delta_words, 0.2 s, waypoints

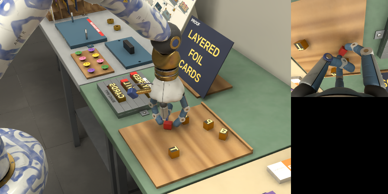R 30 664 885, 0 100 0, 27 0 96, 36, tips 0 28 103, 21 12 147, -21 12 146. Base. Camera 689, -2 54 84, 100 4 0

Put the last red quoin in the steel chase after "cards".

R right 0 ccw 1 close 9t500500500i494496500m506497500 B500499500
